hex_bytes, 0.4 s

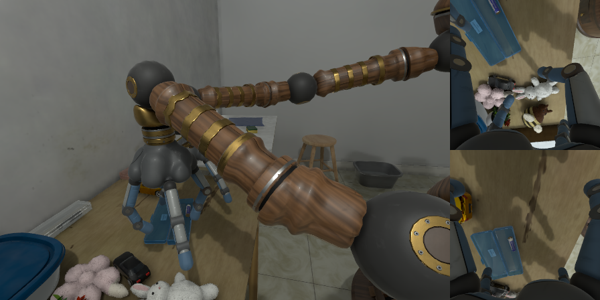R -92 363 655, 7 100 6, 64 0 -77, 195, tips 0 -137 159, 137 0 162, 0 137 162, -137 0 162. L -128 307 407, 1 100 0, 92 0 38, 80, tips 0 49 179, 144 0 159, 0 -50 179, -144 0 160. Camera 433, -1 35 94, 100 4 0

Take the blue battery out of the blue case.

8117F76B68008008000008008008008008008008008008008008008008008057FB80080080097C800800800800800800800800800800800800
